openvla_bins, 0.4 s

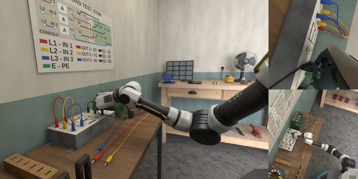R -176 101 702, -40 38 84, -89 8 -46, 0, tips 13 42 104, 19 51 107, 7 44 67, -10 41 60, -21 40 55. Base. Camera 306, -2 -99 -17

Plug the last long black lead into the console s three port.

127 127 127 128 128 128 2 128 129 127 128 127 127 128 128 128 128 129 127 128 128 127 128 128 128
